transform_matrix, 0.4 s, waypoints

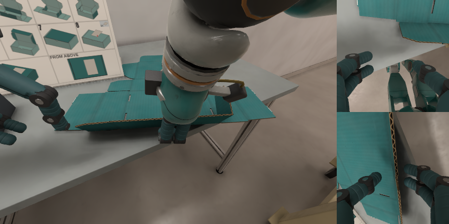R 373 1 49, 37 16 -91, -92 -2 -38, 34, tips 0 -26 145, 12 24 147, -12 25 147. L 314 202 95, 2 -15 -99, 8 -99 15, 60, tips 0 39 146, 12 -39 147, -12 -38 147. Base. Head 0 44. Camera 190 0 246, 72 0 -70, 0 -100 0
right matrix: 0.079 -0.924 0.373 0.373 -0.987 -0.020 0.158 0.001 -0.139 -0.381 -0.914 0.049; gripper: 0.034; thumb: 0.000 -0.026 0.145; index: 0.012 0.024 0.147; middle: -0.012 0.025 0.147
left matrix: 0.996 0.082 0.024 0.314 0.084 -0.986 -0.147 0.202 0.011 0.149 -0.989 0.095; gripper: 0.060; thumb: 0.000 0.039 0.146; index: 0.012 -0.039 0.147; middle: -0.012 -0.038 0.147
base: 0.000 0.000 0.000
head: 0.002 0.770

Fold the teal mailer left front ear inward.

right matrix: 0.078 -0.924 0.373 0.373 -0.987 -0.020 0.159 0.001 -0.139 -0.381 -0.914 0.049; gripper: 0.021; thumb: 0.000 -0.019 0.145; index: 0.012 0.018 0.147; middle: -0.012 0.017 0.147
left matrix: 0.996 0.082 0.023 0.316 0.085 -0.985 -0.147 0.200 0.010 0.149 -0.989 0.082; index: 0.012 -0.038 0.147
head: 0.000 0.768
